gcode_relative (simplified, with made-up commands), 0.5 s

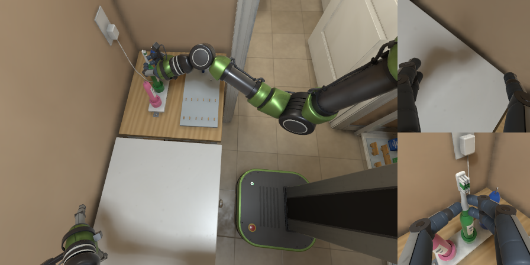R 676 -439 191, 78 -47 -42, -52 -86 0, 5, tips 0 -10 143, 12 11 146, -12 13 146. L 742 135 167, 39 -4 -92, 48 -85 24, 126, tips 0 75 145, 12 -74 147, -12 -74 147. Base. Camera 406 29 761, 9 -34 -93, -99 -10 -7

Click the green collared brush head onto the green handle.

T1 G91 G1 X-0.6 Y-0.5 Z1.6 A-0.3 B-0.2 C-0.2 S17.8
T1 M100 (thumb) 0.0 -19.0 5.5
T1 M100 (index) 0.0 17.5 4.5
T1 M100 (middle) 0.0 16.9 4.3
T2 G91 G1 X-0.1 Y-0.9 Z0.2
